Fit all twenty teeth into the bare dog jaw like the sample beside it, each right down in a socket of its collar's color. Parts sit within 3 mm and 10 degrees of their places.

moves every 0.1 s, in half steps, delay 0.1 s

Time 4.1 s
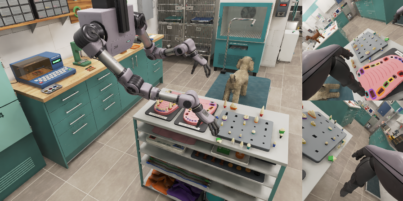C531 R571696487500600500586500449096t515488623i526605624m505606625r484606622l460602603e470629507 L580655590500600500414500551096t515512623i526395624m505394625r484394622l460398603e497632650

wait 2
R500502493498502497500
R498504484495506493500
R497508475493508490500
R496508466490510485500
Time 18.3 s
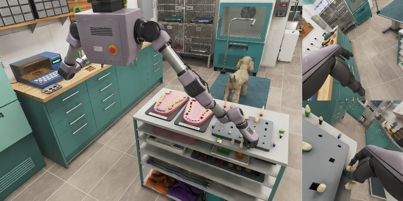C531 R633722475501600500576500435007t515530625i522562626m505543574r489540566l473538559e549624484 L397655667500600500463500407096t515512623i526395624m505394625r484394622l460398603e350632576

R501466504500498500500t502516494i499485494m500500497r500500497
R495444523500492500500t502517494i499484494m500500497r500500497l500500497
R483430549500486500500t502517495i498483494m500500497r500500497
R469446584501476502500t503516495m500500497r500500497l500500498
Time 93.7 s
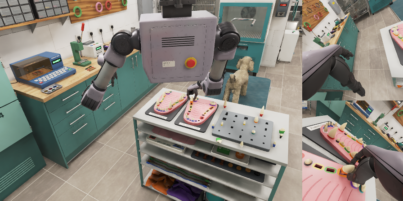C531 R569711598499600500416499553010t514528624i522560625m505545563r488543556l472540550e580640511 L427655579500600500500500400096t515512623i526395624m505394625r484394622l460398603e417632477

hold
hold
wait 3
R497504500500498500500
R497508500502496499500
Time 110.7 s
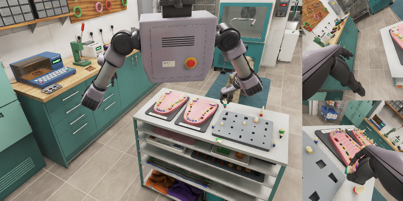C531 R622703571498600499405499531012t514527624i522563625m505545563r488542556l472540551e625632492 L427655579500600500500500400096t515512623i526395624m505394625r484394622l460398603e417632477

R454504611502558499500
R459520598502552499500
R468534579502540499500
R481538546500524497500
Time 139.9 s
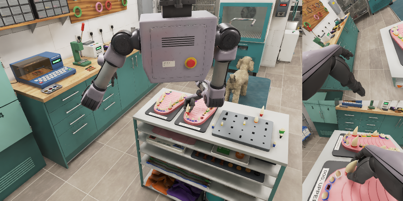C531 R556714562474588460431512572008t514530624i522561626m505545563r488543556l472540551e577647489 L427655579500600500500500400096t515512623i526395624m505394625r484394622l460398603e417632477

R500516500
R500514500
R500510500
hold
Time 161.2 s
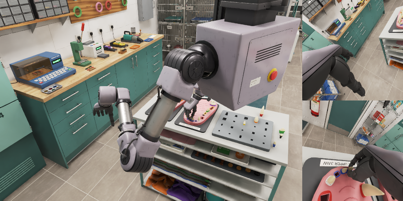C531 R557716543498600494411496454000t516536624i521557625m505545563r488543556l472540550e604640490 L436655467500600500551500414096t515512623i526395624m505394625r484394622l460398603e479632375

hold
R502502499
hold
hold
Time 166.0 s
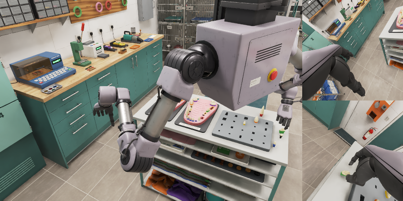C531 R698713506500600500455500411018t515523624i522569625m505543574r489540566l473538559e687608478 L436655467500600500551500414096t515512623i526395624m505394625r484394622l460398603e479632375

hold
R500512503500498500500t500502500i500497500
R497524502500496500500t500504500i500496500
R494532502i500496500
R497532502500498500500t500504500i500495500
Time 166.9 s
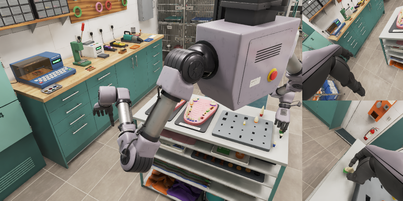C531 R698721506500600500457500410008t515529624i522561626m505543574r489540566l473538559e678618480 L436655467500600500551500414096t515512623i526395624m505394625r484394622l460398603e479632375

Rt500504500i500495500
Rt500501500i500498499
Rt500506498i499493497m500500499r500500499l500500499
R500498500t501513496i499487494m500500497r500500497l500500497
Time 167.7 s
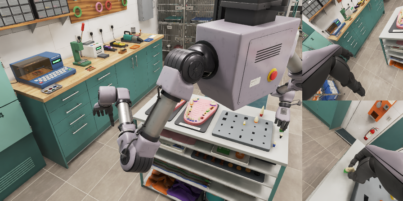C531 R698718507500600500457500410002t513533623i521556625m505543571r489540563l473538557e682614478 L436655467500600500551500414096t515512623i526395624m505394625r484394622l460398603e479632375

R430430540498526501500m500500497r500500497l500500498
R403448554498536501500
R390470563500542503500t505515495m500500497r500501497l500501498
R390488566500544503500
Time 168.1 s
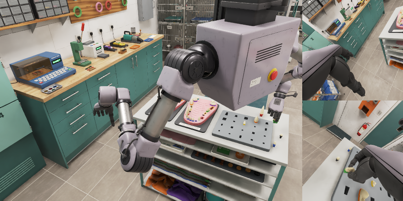C531 R684704515501600500442501419002t513533624i521556625m505543567r489540559l473538554e691598482 L436655467500600500551500414096t515512623i526395624m505394625r484394622l460398603e479632375

R390500566500542503500m500500497r500501498l500501498
R388502567498542501500
R390500566498542501500
R392500565501542502500m500501499r500502499l500501499
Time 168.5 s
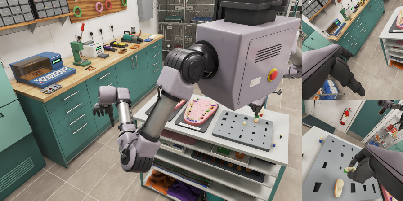C531 R660703529500600499419499441002t514533624i521556625m505543564r488541556l473539552e686606484 L436655467500600500551500414096t515512623i526395624m505394625r484394622l460398603e479632375

R390500566501542502500
R390500566501542502500
R392500565501542502500
R390500566501544502500
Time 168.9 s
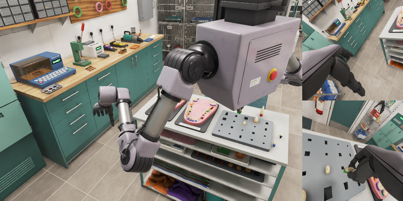C531 R636703543499600498405499469002t514533624i521556625m505544563r488543555l472540551e676618486 L436655467500600500551500414096t515512623i526395624m505394625r484394622l460398603e479632375

R392500565500542500500
R390500566500542500500
R392500565503542500500
R390500566503542500500
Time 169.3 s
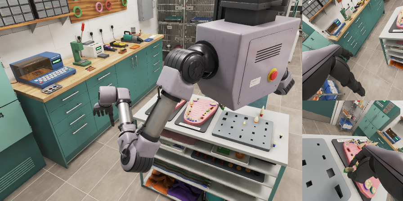C531 R612703557498600498400498501002t514533624i521556625m505544563r488543555l472540551e659630488 L436655467500600500551500414096t515512623i526395624m505394625r484394622l460398603e479632375

R392500565501542502500
R393500564500542500500
R393502564502542499500
R393504564503542500500
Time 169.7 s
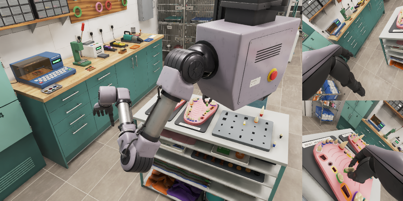C531 R589703572497600499405497532002t514533624i521556625m505544563r488543555l472540551e636638492 L436655467500600500551500414096t515512623i526395624m505394625r484394622l460398603e479632375

R409520555503534500500
R427534542502528499500
R457538523502518499500
R486534508
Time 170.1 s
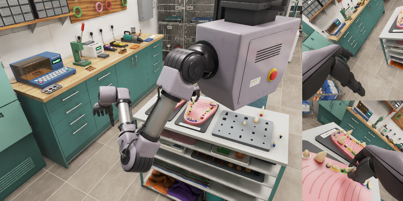C531 R568706584496600500417497556002t514533624i521556625m505544563r488543555l472540551e613637498 L436655468500600500551500414096t515512623i526395624m505394625r484394622l460398603e479632375

R503522500
hold
hold
R502502499
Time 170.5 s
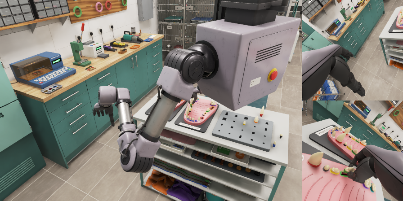C531 R566711585496600501419497558002t514533624i521556625m505544563r488543555l472540551e609636500 L436655467500600500551500414096t515512623i526395624m505394625r484394622l460398603e479632375

Rt505516495m500501500
hold
hold
R502504499499502498500
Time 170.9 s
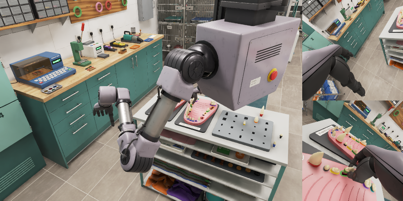C531 R566711585496600501419497558003t515533624i521556625m505545563r488543555l472540551e609636499 L436655467500600500551500414096t515512623i526395624m505394625r484394622l460398603e479632375

R504510499
R503514500499502498500
R501516502
R500518500
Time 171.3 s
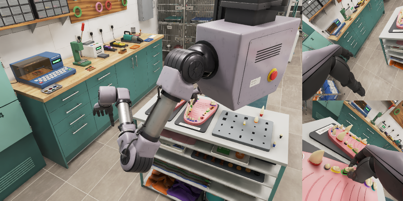C531 R567713585497600500419498559003t515533624i521556625m505545563r488543555l472540551e608636500 L436655467500600500551500414096t515512623i526395624m505394625r484394622l460398603e479632375

R499518498
R500514500
R500510500
hold
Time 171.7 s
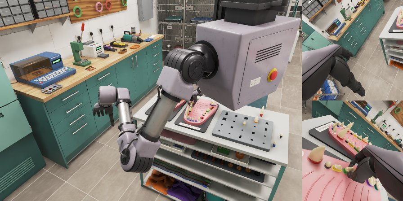C531 R567716585498600500420498559003t515533624i521556625m505545563r488543555l472540551e607635502 L436655467500600500551500414096t515512623i526395624m505394625r484394622l460398603e479632375

hold
hold
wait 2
Rt502508498i499492498
R500502500t501500500i500499500
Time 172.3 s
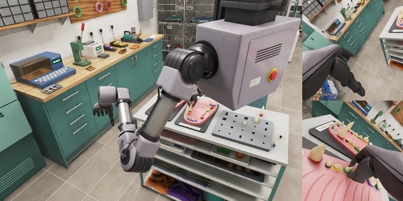C531 R567717585498600500420498559003t515533624i521556625m505545563r488543555l472540551e607634502 L436655467500600500551500414096t515512623i526395624m505394625r484394622l460398603e479632375

Rt500499500i500500499
Rt500499500i500500499
Rt500499500i500500499
Ri500501500
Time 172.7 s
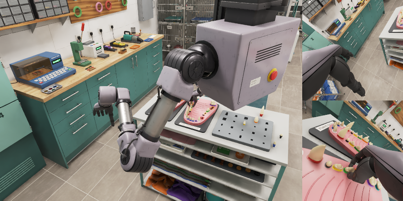C531 R567717585498600500420498559006t515531624i521558625m505545563r488543555l472540551e606634502 L436655467500600500551500414096t515512623i526395624m505394625r484394622l460398603e479632375

Rt500495500i500505500m500500501
Rt501490500i501511500m500499505r500498504l500499504
R500498500t500489500i501513500m500500506r500497506l501498505
R500496500t500490500i501512500m500500506r500498507l501498506
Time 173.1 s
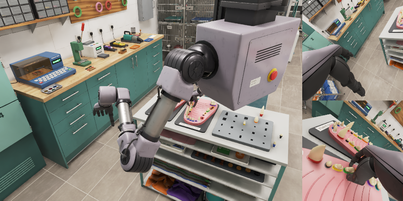C531 R567717585498600500420498559016t515524624i522566625m505545566r488542558l473539553e606634502 L436655467500600500551500414096t515512623i526395624m505394625r484394622l460398603e479632375

R500486500m500500505r500499506l500499504
R500474500t500498500m500499504l500500503
R502454499m500499503r500500503
R500434500m500499502l500500501
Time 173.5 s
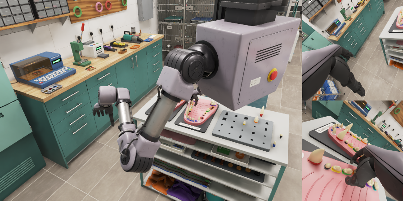C531 R566713585498600500420498559028t515517624i523575625m505544572r489540565l473538559e608635500 L436655467500600500551500414096t515512623i526395624m505394625r484394622l460398603e479632375

R500424500r500500501
R500426500
R500448500
R500466500
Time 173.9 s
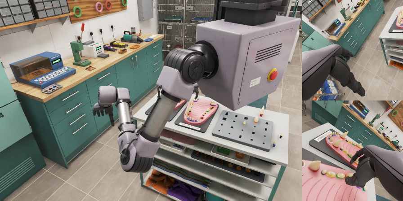C531 R567697585498600501420498559027t515517624i523576625m505543574r489540566l473538559e612638496 L436655467500600500551500414096t515512623i526395624m505394625r484394622l460398603e479632375

R500484500
hold
hold
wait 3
B498498501
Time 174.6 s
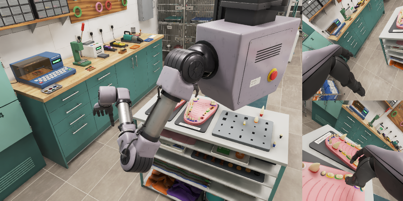C531 R567695585498600500420498559027t515517624i523576625m505543574r489540566l473538559e613638496 L436655467500600500551500414096t515512623i526395624m505394625r484394622l460398603e479632375

B492492505
B483483511
R504500499 B474474517
B467467521
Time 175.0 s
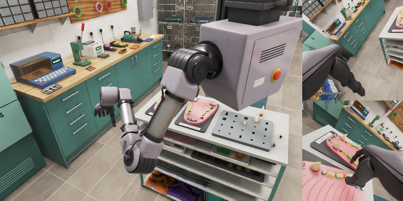C531 R568694584498600500419498558027t515517624i523576625m505543574r489540566l473538559e617638495 L439655464500600500552500415096t515512623i526395624m505394625r484394622l460398603e484632372

B462461525
B458456528
B456455528
B456454529
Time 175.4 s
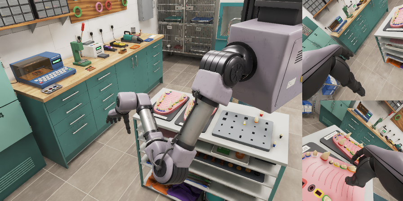C531 R579695578498600500415498552027t515517624i523576625m505543574r489540566l473538559e633638493 L459655449500600500558500419096t515512623i526395624m505394625r484394622l460398603e510632361

B458456528
R498500501500500500500 B461460526
B466465522
B473473517
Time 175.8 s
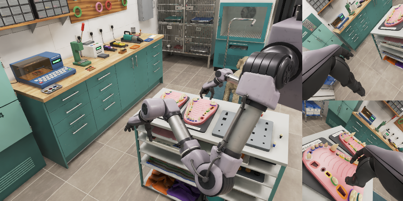C531 R592694572498600500410498545027t515517624i523576625m505543574r489540566l473538559e653638492 L484655434500600500565500424096t515512623i526395624m505394625r484394622l460398603e542632350

B481481512
R496498501 B489489508
hold
hold
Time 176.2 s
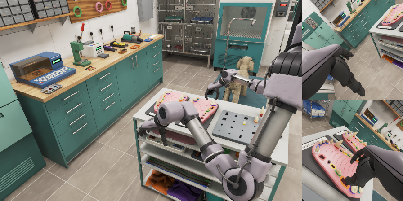C531 R599695569498600499409499541027t515517624i523576625m505543574r489540566l473538559e663638493 L496655427500600500568500427096t515512623i526395624m505394625r484394622l460398603e558632346

hold
hold
hold
hold
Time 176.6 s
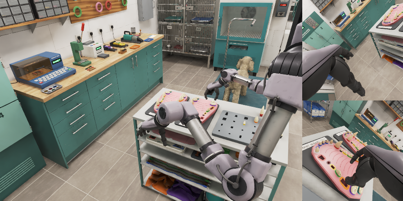C531 R598694569498600499409498541027t515517624i523576625m505543574r489540566l473538559e662638493 L495655427500600500568500427096t515512623i526395624m505394625r484394622l460398603e557632346

R516496498498502501500
R537494496496504501500
R570496492488508501500
R595500489485512503500
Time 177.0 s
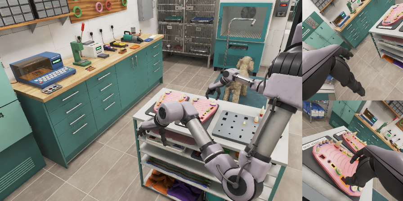C531 R602694569498600498409499542027t515517624i523576625m505543574r489540566l473538559e666639492 L495655427500600500568500427096t515512623i526395624m505394625r484394622l460398603e557632346

R614504488483514504500
R620506486483514504500
R618506487482514506500
R620508486482514506500
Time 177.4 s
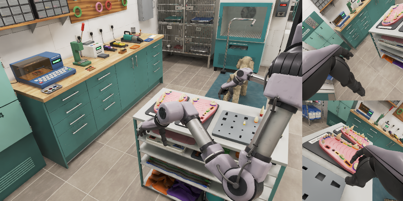C531 R625694566494599487414502551027t515517624i523576625m505543574r489540566l473538559e691638492 L495655427500600500568500427096t515512623i526395624m505394625r484394622l460398603e557632346

R623510486482514506500
R621510487483512507500
R618512487483514507500
R618512487483514507500
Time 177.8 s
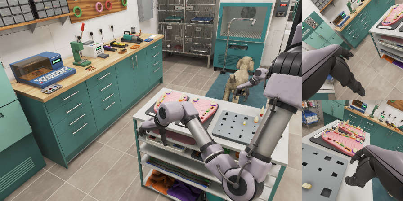C531 R651696562488596475419505559027t515517624i523576625m505543574r489540566l473538559e717626494 L495655427500600500568500427096t515512623i526395624m505394625r484394622l460398603e557632346

R620514486483514507500
R616516487484514509500
R604520487486512508500
R588522489487510506500
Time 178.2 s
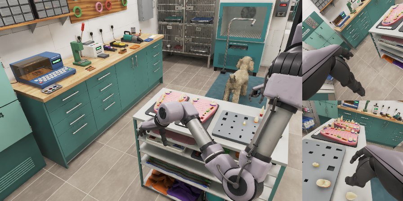C531 R677699559479592466426508567027t515517624i523576625m505543574r489540566l473538559e732610497 L495655427500600500568500427096t515512623i526395624m505394625r484394622l460398603e557632346

R551524493492506506500
R522524497
R506518498497502500500
hold
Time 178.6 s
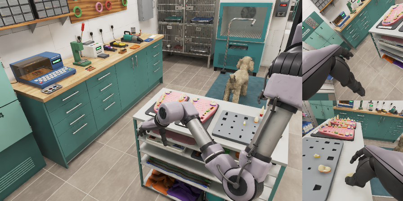C531 R690704557474589462429509570027t515517624i523576625m505543574r489540566l473538559e732609498 L495655427500600500568500427096t515512623i526395624m505394625r484394622l460398603e557632346

R500500500500500500500
hold
hold
R500514500500498500500t500502500
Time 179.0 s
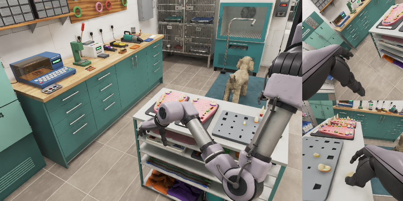C531 R690705557474588461429510570027t515517624i523576625m505543574r489540566l473538559e732610498 L495655427500600500568500427096t515512623i526395624m505394625r484394622l460398603e557632346

R500530500500496500500t500505500i500497500
R497546500500494500500
R498556501500494497500t500504500i500497500
R497558502t500504500i500497500
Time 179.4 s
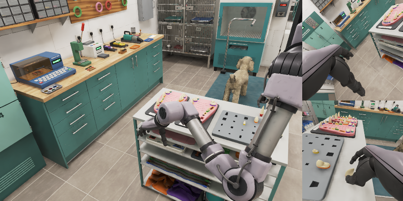C531 R690712557475588460427510568022t515521624i523573625m505543574r489540566l473538559e726616499 L495655427500600500568500427096t515512623i526395624m505394625r484394622l460398603e558632346

R497550500500496500500i500497500
R500536500t500503500i500497500
R500520500t500504500i500497500
Ri500497501
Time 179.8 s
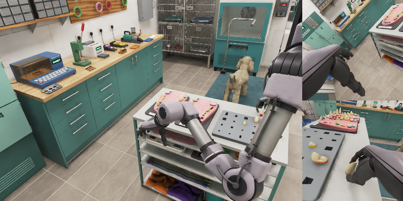C531 R689722557476588460426510566016t515525624i522569625m505543574r489540566l473538559e711623504 L495655427500600500568500427096t515512623i526395624m505394625r484394622l460398603e558632346

R500504500t500504500i500497501
Rt500504500i500496500
R500498500t500504500i499494500
R501482502t500504500i499494500
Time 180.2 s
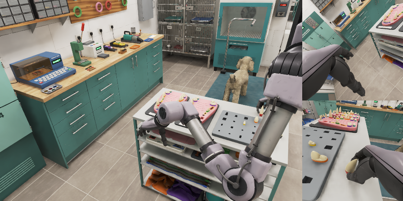C531 R689722557476588460426510566010t515530624i522565626m505543574r489540566l473538559e709623505 L495655427500600500568500427096t515512623i526395624m505394625r484394622l460398603e557632346

R496466501t501502499i500497499
R469448498t501509497i499491496m500500498r500500498l500500499
R435440495500502500500t502516495i499486494m500500497r500500497l500500497
R400458490t502517495i499485495m500500497r500500497
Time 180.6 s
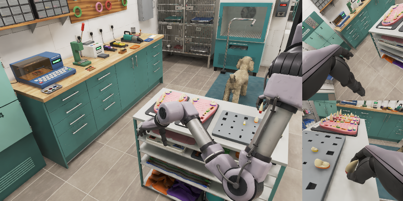C531 R685714557477589460426511566008t514530624i522563625m505543573r489540565l473538559e719621499 L495655427500600500568500427096t515512623i526395624m505394625r484394622l460398603e557632346

R376480488498502501500i499485495m500500497r500500497l500500498
R361494488m500500497r500500497l500500498
R367498489500502500500t504516495m500500497r500500497l500500498
R365498490501504502500m500500497r500500497l500500498
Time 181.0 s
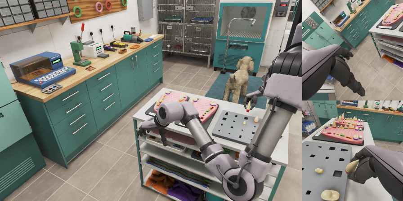C531 R659710555476588459427511567007t513531624i522563625m505544569r489540561l473538555e718625493 L495655427500600500568500427096t515512623i526395624m505394625r484394622l460398603e557632346

R368500491
R367500489500502500500m500500497r500501497l500501498
R367500489
R367500489500502500500
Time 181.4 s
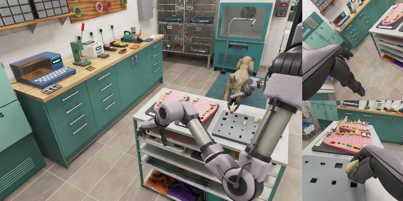C531 R629710552475588460428511569006t513532624i522563625m505544565r488541557l473538553e699637488 L495655427500600500568500427096t515512623i526395624m505394625r484394622l460398603e558632346

R371500491m500501498r500501499l500501499
R370500489499502498500
R371500488
R375498490502502499500t505516495r500501499l500501499
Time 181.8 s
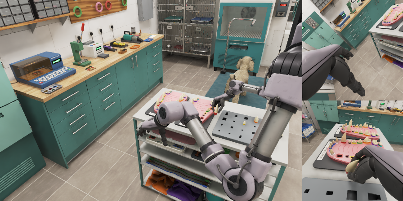C531 R601710550475588459429512569007t514532624i522563625m505544563r488542556l472539552e673642486 L495655427500600500568500427096t515512623i526395624m505394625r484394622l460398603e558632346

R389500493
R425508494500502500500
R462514495
R489510498
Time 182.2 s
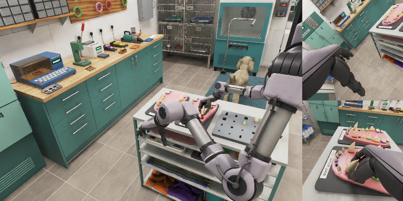C531 R580711548475588459430512570007t515531624i522563625m505545563r488543555l472540551e652638487 L495655427500600500568500427096t515512623i526395624m505394625r484394622l460398603e558632346

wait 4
R500500500
hold
hold
R502500499500502497500
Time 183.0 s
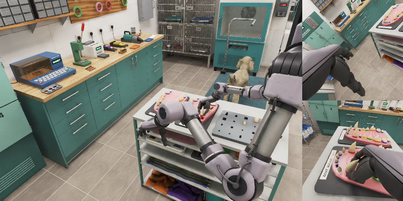C531 R579712548475588460430512570007t515531624i522563625m505545563r488543555l472540551e651637488 L495655427500600500568500427096t515512623i526395624m505394625r484394622l460398603e557632346

R503502498501502494500
R504504495503502493500
R504506495
R502510496502500496500
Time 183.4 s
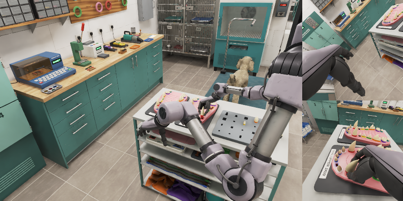C531 R580712548477589461431514571007t515531624i522563625m505545563r488543555l472540551e650638486 L495655427500600500568500427096t515512623i526395624m505394625r484394622l460398603e557632346

R500516500
R498516501500500500500
R500516500
R503518498
